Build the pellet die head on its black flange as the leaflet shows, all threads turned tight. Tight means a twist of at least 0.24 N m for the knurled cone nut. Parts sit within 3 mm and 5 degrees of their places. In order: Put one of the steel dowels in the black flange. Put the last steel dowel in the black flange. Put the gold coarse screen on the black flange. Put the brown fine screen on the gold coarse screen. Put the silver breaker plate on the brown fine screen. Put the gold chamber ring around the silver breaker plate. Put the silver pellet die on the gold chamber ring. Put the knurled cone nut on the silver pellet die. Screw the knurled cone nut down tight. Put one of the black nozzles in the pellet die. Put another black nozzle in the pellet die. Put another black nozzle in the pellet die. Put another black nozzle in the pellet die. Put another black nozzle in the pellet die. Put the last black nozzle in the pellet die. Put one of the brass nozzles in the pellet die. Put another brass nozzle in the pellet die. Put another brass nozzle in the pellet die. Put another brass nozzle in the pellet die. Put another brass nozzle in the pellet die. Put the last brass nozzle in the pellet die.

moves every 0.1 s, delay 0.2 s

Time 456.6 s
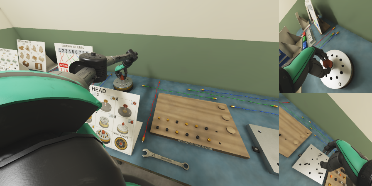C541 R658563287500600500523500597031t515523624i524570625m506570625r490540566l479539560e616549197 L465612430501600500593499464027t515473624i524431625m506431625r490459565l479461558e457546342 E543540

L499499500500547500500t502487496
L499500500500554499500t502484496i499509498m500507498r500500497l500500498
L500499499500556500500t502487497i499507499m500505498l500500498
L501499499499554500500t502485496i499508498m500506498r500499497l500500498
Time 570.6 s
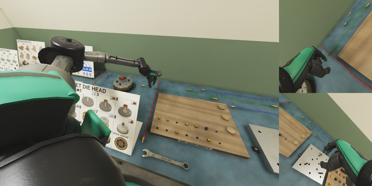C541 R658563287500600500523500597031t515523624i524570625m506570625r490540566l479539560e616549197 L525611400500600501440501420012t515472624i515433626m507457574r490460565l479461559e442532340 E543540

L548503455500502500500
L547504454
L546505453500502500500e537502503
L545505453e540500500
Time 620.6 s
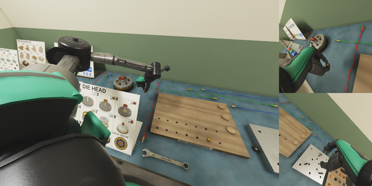C541 R658562287500600500523500597031t515523624i524570625m506570625r490540566l479539560e616549198 L509609387501600500556500417002t515466624i516443626m507455563r490457556l478458551e444533341 E543540

L450504540501492501500
L452505539501493501500
L457506535500495500500
L463507529500496500500e498501499
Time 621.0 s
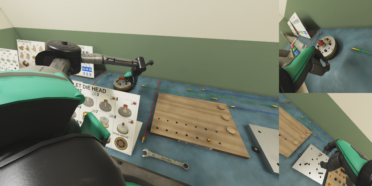C541 R658563287500600500523500597031t515523624i524570625m506570625r490540566l479539560e616549198 L485611406501600500567499426002t515466624i516443626m507455563r490457556l478458551e437535338 E543540

L473507521e502500501
L484507513501499500500
L492506507501499500500
hold
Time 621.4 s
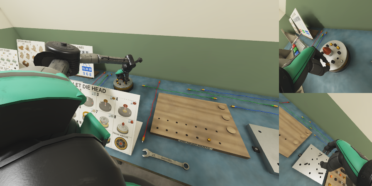C541 R658562287500600500523500597031t515523624i524570625m506570625r490540566l479539560e616549197 L470613417501600499572499430002t515466624i516443626m507455563r490457556l478458551e436536338 E543540

hold
hold
L498501498501499501500
L496504497
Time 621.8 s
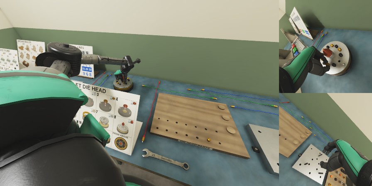C541 R658563287500600500523500597031t515523624i524570625m506570625r490540566l479539560e616549197 L467615419501600500572499431002t515466624i516443626m507455563r490457556l478458551e437536338 E543540

L496507497
L498508499
L500506499
hold
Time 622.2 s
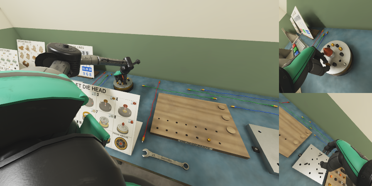C541 R658563287500600500523500597031t515523624i524570625m506570625r490540566l479539560e616549197 L467616419500600501573501431002t515466624i516443626m507455563r490457556l478458551e436537338 E543540

L500500500
hold
L500500500t501491497i502509497
L500501500t500497499i500503499
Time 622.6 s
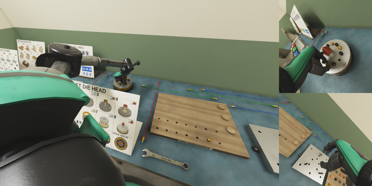C541 R658563287500600500523500597031t515523624i524570625m506570625r490540566l479539560e616549197 L466618419500600501573501431002t515466624i516443626m507455563r490457556l478458551e436537338 E543540

L500503500t500501500i500499500
Lt500501500i500499500
L500500500t500502500i500498500
L500493500t500502500
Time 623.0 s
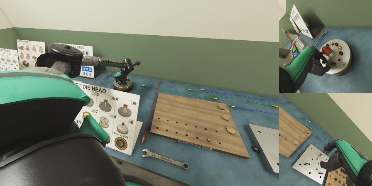C541 R658562287500600500523500597031t515523624i524570625m506570625r490540566l479539560e616549197 L466619419500600501573501431004t515467624i516441626m507455563r490457556l478458551e437538338 E543540

L501487499t500505500i499494500m500501502r500501501l500501501
L505480497i499493500m500500502r500501502
L512478493500501500500i499495500m500501504r500502506l500501504
L526480486500503500500t500501500m499501507r500501504l501503505
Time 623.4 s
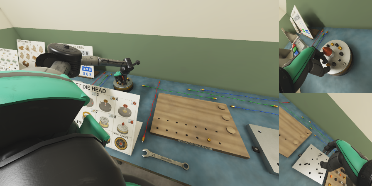C541 R658563287500600500523500597031t515523624i524570625m506570625r490540566l479539560e616549197 L466618419500600501573501431007t515469624i516440626m507455563r490457556l478458551e436537338 E543540

L539484478500505500500m499501505r500501506l501501506
L550489470500507500500m499499504r500501505e508494503
L555493465500508500500m500500502l500499503e514494505
L557497462500509500500m500500502l500500502e518496506
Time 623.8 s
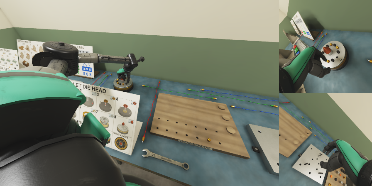C541 R658562287500600500523500597031t515523624i524570625m506570625r490540566l479539560e616549197 L476609413500600501570501429013t515473624i515433626m506456570r490459562l478461556e435535338 E543540

L557499460499510500500m500500502r500500501e522495507
L555501459499511500500m500500502
L554501459499512500500m500500502
L554502457499514499500
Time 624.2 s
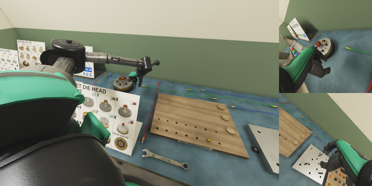C541 R658563287500600500523500597031t515523624i524570625m506570625r490540566l479539560e616549197 L499608399500600501561501420013t515473624i515433626m506456572r490460565l478461559e442533340 E543540

L554503456499515499500e531500505
L552505455500516500500e533499504
L551505455500518500500e533499502
L550506454499519500500e533502501
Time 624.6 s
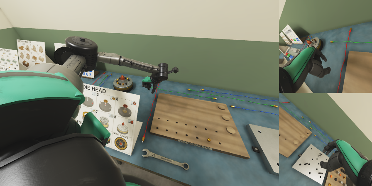C541 R658563287500600500523500597031t515523624i524570625m506570625r490540566l479539560e616549197 L518608384500600501547501412013t515473624i515433626m506456574r490460566l478461560e453533342 E543540

L550505454499521499500e535500499
L548509452499523500500e534505498
L549505452500524499500e533502496
L547508451500526499500e535503494
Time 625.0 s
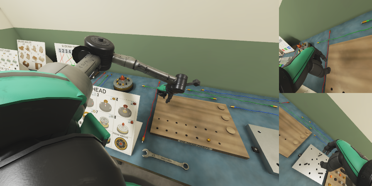C541 R658563287500600500523500597031t515523624i524570625m506570625r490540566l479539560e616549198 L542611363499600501520501402013t515473624i515433626m506456574r490460566l478461560e467533343 E543540

L546508450500528500500e532503493
L545510449499530500500e530505492
L544510449499532500500e531505490
L541512449499533500500e527506490
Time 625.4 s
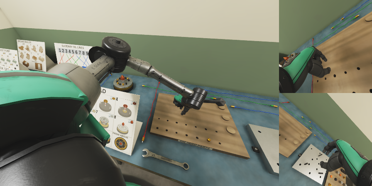C541 R658563287500600500523500597031t515523624i524570625m506570625r490540566l479539560e616549197 L562614343500600501483501401013t515473624i515433626m506456574r490460566l478461560e481534341 E543540

L538512451500533499500e526506489
L532511458500530499500e521505490
L524512467500525499500e516505492
L515511478499517499500
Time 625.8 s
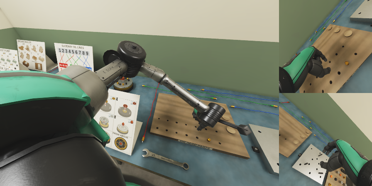C541 R658563287500600500523500597031t515523624i524570625m506570625r490540566l479539560e615549197 L579619323499600501441500419013t515473624i515433626m506456574r490460566l478461560e494537336 E543540

L509510487499511499500
L504505494
L501502498500502500500
hold
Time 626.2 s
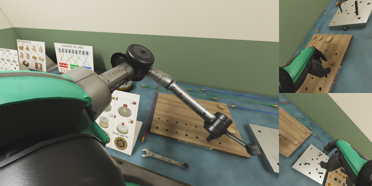C541 R658562287500600500523500597031t515523624i524570625m506570625r490540566l479539560e615549198 L587623312500600500422500438013t515473624i515433626m506456574r490460566l478461560e499538334 E543540

hold
L500507501500499499500t500497500i500505500
L500514502t500494500i501508500
L500514502
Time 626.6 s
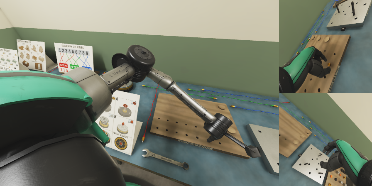C541 R658562287500600500523500597031t515523624i524570625m506570625r490540566l479539560e616549198 L587624312500600500421500439013t515473624i515433626m506456574r490460566l478461560e499539333 E543540

L500507501t500495500i501508499
L500503500t500495500i500502499
Lt500497500
Lt500496498i501507498
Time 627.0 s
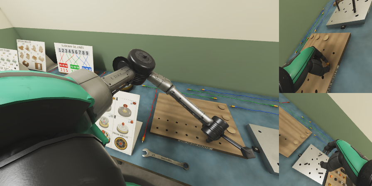C541 R658562287500600500523500597031t515523624i524570625m506570625r490540566l479539560e615549197 L588628312501600500421501438004t515467625i516440626m506456574r490460566l478461560e499542333 E543540

Lt501493497i502512497m500500497r500500498l501500498
Lt501490496i502515495r500500497
Lm500500497l501499497
L499499499t501489497i502513496m500500497r500500497
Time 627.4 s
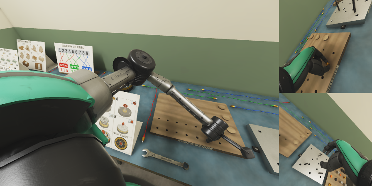C541 R658562287500600500523500597031t515523624i524570625m506570625r490540566l479539560e616549198 L588628312501600501421501438002t515466624i516441626m506456573r490460565l478461559e500542333 E543540

L499494499i502512496m500500497r500500497l501500498
L498489500m500500497r500500497l500500498
L495483507
L489480517m500500497r500500497l500500498e485483509
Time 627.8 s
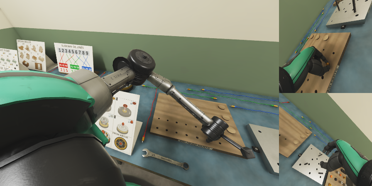C541 R658562287500600500523500597031t515523624i524570625m506570625r490540566l479539560e615549197 L587628312501600501421501438002t515466624i516442626m506456569r490460562l479460556e499542333 E543540

L481481533501501500500
L473485543m500500497r500499497l500499498
L466489551500502501500e455487516
L464490553m500500497l500499498e450487514
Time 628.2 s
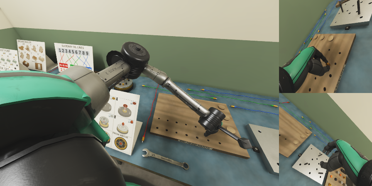C541 R658562287500600500523500597031t515523624i524570625m506570625r490540566l479539560e615549198 L584621319501600501421501439002t515466624i516442626m506456566r490460559l479460554e493536337 E543540

L462491553500503500500e450487510
L460494551m500499498r499499499l500499499
L460492552500502500500
L459494551500502501500e451502500
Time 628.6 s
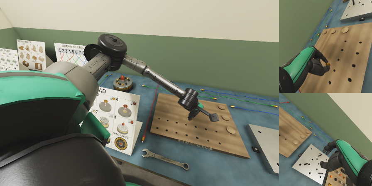C541 R658563287500600500523500597031t515523624i524570625m506570625r490540566l479539560e616549197 L569617340501600501419501441002t515466624i516442626m506456563r490459557l478459551e474532342 E543540

L458494550500503501500
L457495550
L456495549500502500500e461504493
L455496548500502500500e465506492
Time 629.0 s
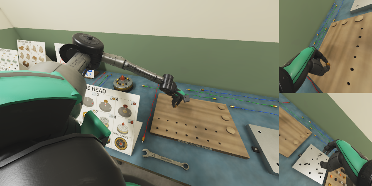C541 R658563287500600500523500597031t515523624i524570625m506570625r490540566l479539560e616549197 L552615361500600501417501444002t515466624i516442626m506455562r490458556l478458551e454531342 E543540

L455496547500503501500
L454496547
L453497547501503501500
L452498545
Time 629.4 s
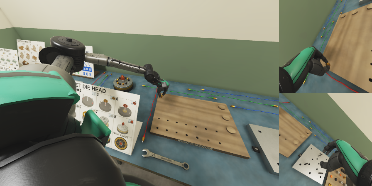C541 R658562287500600500523500597031t515523624i524570625m506570625r490540566l479539560e616549197 L534612380500600500415500447002t515466624i516442626m506455562r490458556l478458551e440533339 E543540

L451498544500503500500
L450499544500503501500
L449499543
L450500541500502501500e502503500
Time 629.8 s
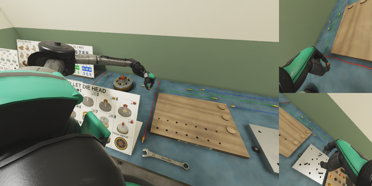C541 R658562287500600500523500597031t515523624i524570625m506570625r490540566l479539560e616549197 L514611398500600501414500449002t515466624i516442626m506455562r490458556l478458551e432535336 E543540

L450501539500503500500
L452502537
L457505530501502501500
L465505524501502501500
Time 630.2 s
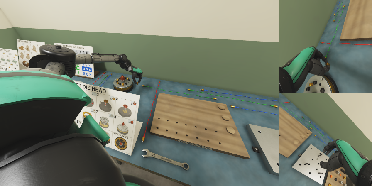C541 R658563287500600500523500597031t515523624i524570625m506570625r490540566l479539560e616549197 L496612413500600500412500452002t515466624i516442626m506455562r490458556l478458551e433538336 E543540

L476506516
L485506510
L493504504
hold
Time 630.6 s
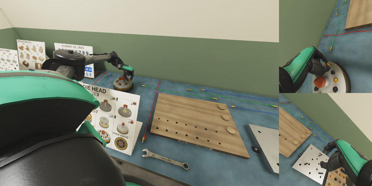C541 R658563287500600500523500597031t515523624i524570625m506570625r490540566l479539560e616549197 L480613425500600501411500455002t515466624i516442626m506455562r490458556l478458551e439542338 E543540

L499500500
hold
hold
L499501501499501499500
L498504502499501498500
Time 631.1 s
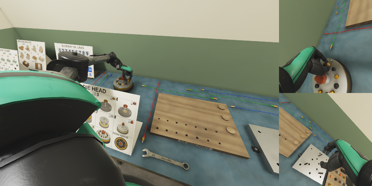C541 R658563287500600500523500597031t515523624i524570625m506570625r490540566l479539560e616549197 L477615427500600501411500455002t515466624i516442626m506455562r490458556l478458551e441544339 E543540

L499507502
L499508501
L500506500
hold
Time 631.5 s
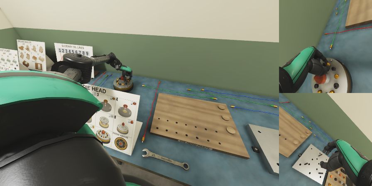C541 R658563287500600500523500597031t515523624i524570625m506570625r490540566l479539560e616549197 L476617427501600501410502455002t515466624i516442626m506455562r490458556l478458551e444546340 E543540

hold
hold
L499501500499500500500t501494498i501506498r500499500
L500503500t500501500i500501500r500500499
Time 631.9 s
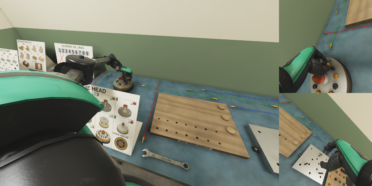C541 R658563287500600500523500597031t515523624i524570625m506570625r490540566l479539560e616549197 L476618427501600501410501455002t515466624i516442626m506455562r490458556l478458551e445547340 E543540

Li500499500r500501500
L500499500t500501500i500498500r500501500
L499493500t500501500i500497500
L499487500t500502500i499497500r500499500
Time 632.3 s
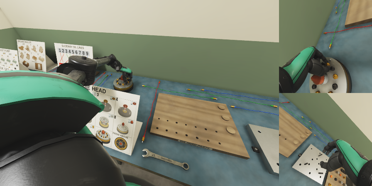C541 R658563287500600500523500597031t515523624i524570625m506570625r490540566l479539560e615549197 L476619427502600500410501455005t515468624i516442626m506455562r490458556l478458551e446548340 E543540

L500485500t500506500i499493500m500501504r500501502l501502502
L501485499t500504500m500500505r500501506l500501503
L505479498i500496500m500503506r500501505l501502506
L509472495m500501506l500500504
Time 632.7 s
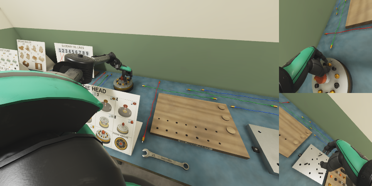C541 R658563287500600500523500597031t515523624i524570625m506570625r490540566l479539560e616549197 L476615427501600500410501455009t514470624i515437626m506455563r490459556l478458551e444546340 E543540

L519467485m500499504r500499504l500500502
L527466474m500499504l500500502
L520465463501500499500r500500502
L505465458m500501503r500500502
